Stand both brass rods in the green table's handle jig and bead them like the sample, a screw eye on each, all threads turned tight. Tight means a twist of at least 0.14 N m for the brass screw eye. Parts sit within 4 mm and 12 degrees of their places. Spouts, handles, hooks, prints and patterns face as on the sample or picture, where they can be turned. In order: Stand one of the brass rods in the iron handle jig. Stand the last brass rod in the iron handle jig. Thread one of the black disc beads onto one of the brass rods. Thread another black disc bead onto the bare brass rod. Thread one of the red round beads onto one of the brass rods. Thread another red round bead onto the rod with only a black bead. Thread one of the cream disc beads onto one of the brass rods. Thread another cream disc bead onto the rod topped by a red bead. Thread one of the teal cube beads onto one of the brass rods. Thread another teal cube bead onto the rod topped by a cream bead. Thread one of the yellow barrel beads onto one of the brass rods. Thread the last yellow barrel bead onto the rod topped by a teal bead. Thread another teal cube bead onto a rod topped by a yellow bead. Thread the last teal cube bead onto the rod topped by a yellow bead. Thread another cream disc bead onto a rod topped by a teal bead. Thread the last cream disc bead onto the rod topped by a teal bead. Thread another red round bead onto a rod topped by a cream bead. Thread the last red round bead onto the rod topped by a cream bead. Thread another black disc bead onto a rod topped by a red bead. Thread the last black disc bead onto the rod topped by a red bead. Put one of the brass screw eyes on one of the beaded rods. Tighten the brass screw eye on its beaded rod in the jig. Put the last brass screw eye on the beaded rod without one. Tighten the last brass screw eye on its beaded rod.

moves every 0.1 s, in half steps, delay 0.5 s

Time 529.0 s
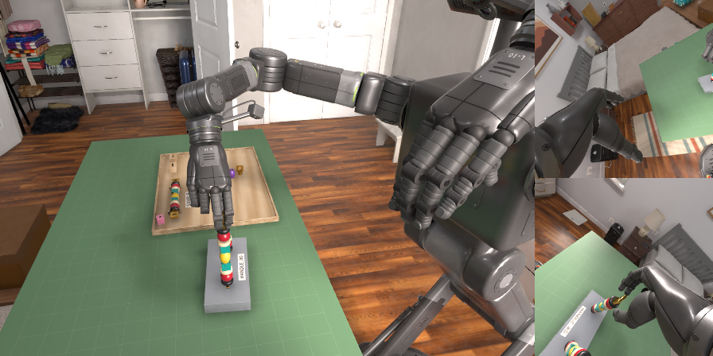C530 R478610400500600501529501404035t514522624i524572625m506571625r490540566l478539559e499566492 L546553333500600500590500543096t515512623i521394624m504394625r487393622l472396602e616543294

hold
hold
hold
hold
R500498502502496502500t500502500m500498500
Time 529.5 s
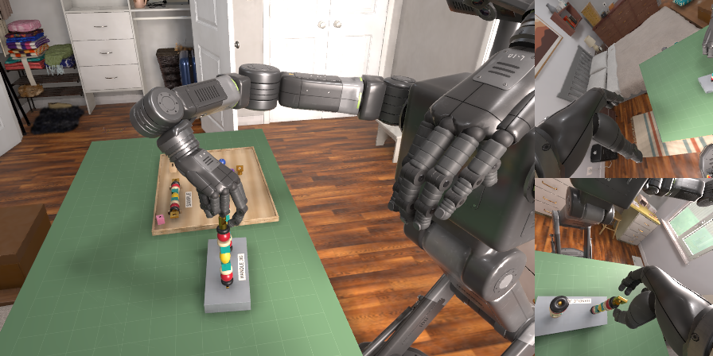C530 R479610400501600500594499465035t515522624i524572625m506571625r490540566l478539559e495569469 L545553332500600500590500543096t515512623i521394624m504394625r487393622l472396602e616543294

R500498502500494502500t500505500i500497500m500495500
R500498502500494500500
Rt500504500i500497500m500495500
Rt500504500i500497500m500495500
Rt500504500i500497500m500495500
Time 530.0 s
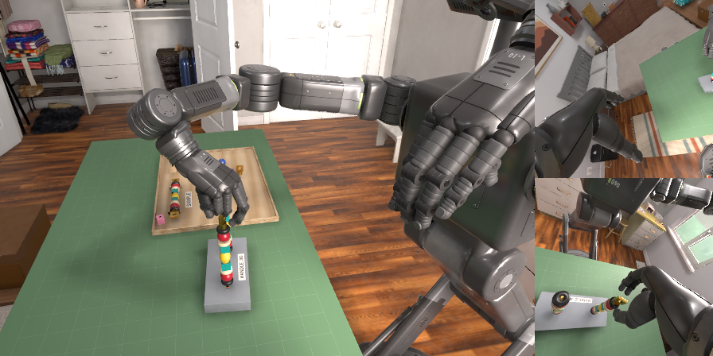C530 R479610400500600500595499469035t515522624i524572625m506571625r490540566l478539559e495569467 L546553332500600500590500543096t515512623i521394624m504394625r487393622l472396602e616543294

Rt500504500i500497500m500495500
Rt500504500i500497500m500495500
Rt500504500i500497500m500495500
Rt500504500i500497500m500495500
Rt500504500i500497500m500495500
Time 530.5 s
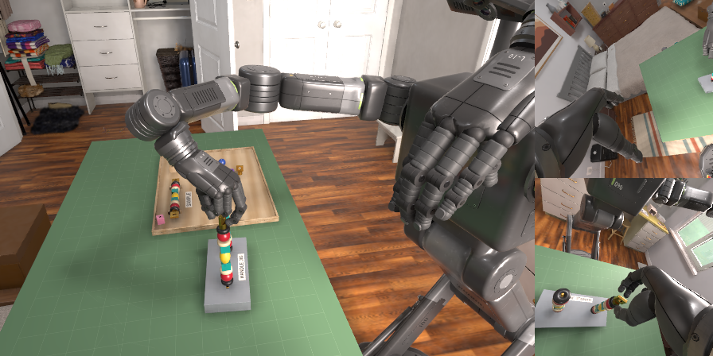C530 R478610400500600500596500472023t515528624i524568625m506564625r490540566l478539559e495569466 L545553332500600500590500543096t515512623i521394624m504394625r487393622l472396602e616543294

R502498502500502500500t500504500i500497501m500495500
R502500504500514500500t500504500i500497501m500495500
R502500504500530500500t500499500i500495500m500500499
R502500504500562502500i500493499
R502500502500588502500i500494499m500501499e505496592
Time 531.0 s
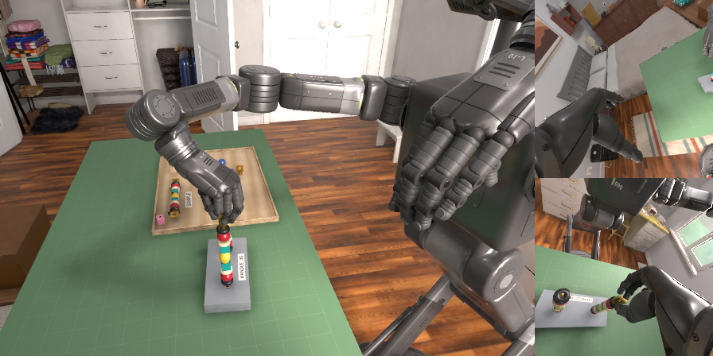C530 R478610400500600500596500472011t515534624i524563625m506556625r490540566l478539559e495569466 L545553332500600500590500543096t515512623i521394624m504394625r487393622l472396602e616543294

R502498504498602500500i500495500
R502498504498602500500t501502500
R500498502498600500500t502518494i498495497m500493496r500500499l501501499e521480587
R500498500498598500500t504533485i496488493m499485492r500500497l501501498
R500496500498598500500t506541477i496483490m498480488l501501497
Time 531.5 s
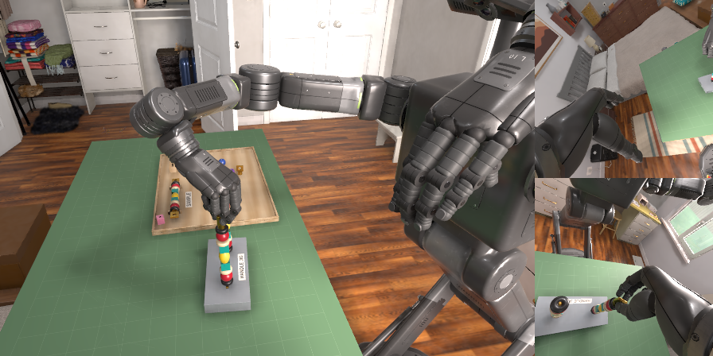C530 R478610400500600501589500454006t515534625i524556625m506554625r490540566l478539559e495569472 L546553332500600500590500543096t515512623i521394624m504394625r487393622l472396602e616543294

R502496500498596500500t506538478r500500497
R502496500498592500500t506537479i497481490r500500497l500500498e521448527
R502496500498584500500r500500497l500500498
R500496500500556500500t505537479r500500497l500500498
R500496500500526500500
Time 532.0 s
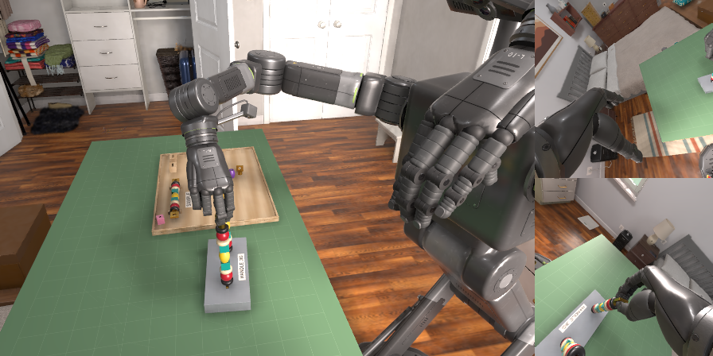C530 R478610400500600501525501403001t515538624i523552624m506554625r490540565l479539558e499565493 L545553333500600500590500543096t515512623i521394624m504394625r487393622l472396602e616543294

Ri495482491r500501497l500501498
hold
hold
R502498502500526500500r500501499l500501498
R502498502500556500500
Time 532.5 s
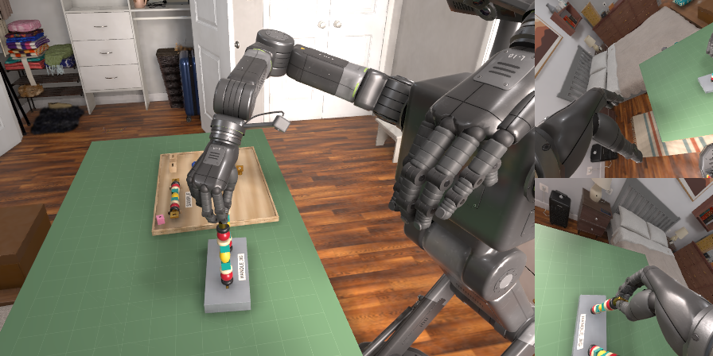C530 R478610400500600500458500409000t515538624i524552624m507554624r490540560l479540554e503556499 L546553332500600500590500543096t515512623i521394624m504394625r487393622l472396602e616543294

R502496500500582500500
R500496500500594500500r500501499
R500496500500602500500e494460430
R500498500500602500500
R500498500500604500500e497462406
